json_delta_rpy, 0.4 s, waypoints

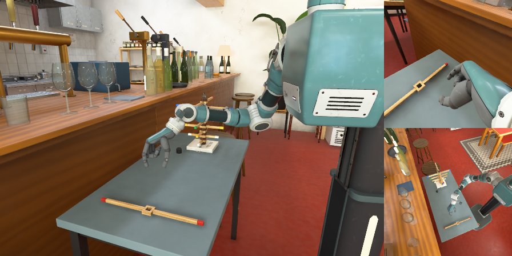R 495 -161 856, -5 42 -91, 99 16 2, 30, tips 15 16 125, 15 78 126, 6 44 74, -10 40 66, -22 39 59. Base. Camera 264 592 1215, 13 -95 -28, -99 -13 1

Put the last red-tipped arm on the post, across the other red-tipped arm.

{"arm": {"position": {"x": 1.1, "y": 92.3, "z": -81.1}, "rotation": {"roll": 0.0, "pitch": 0.2, "yaw": 7.6}, "thumb": {"thumb_x": 0.1, "thumb_y": 0.3, "thumb_z": 0.0}, "index": {"index_x": 0.0, "index_y": 0.2, "index_z": 0.0}, "middle": {"middle_x": 0.0, "middle_y": -0.1, "middle_z": -0.7}, "ring": {"ring_x": 0.0, "ring_y": 0.0, "ring_z": -0.2}, "little": {"little_x": 0.2, "little_y": 0.1, "little_z": 0.0}}, "base": {"forward": -0.1, "left": 0.0, "turn_left": 0.0}}
